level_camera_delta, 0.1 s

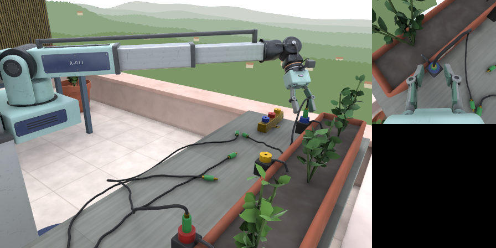R 405 322 900, 13 77 -63, -98 0 -21, 46. Base. Camera 477, 0 39 92, 100 -1 0

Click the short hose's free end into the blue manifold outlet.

R494487518504500501500 B500500500
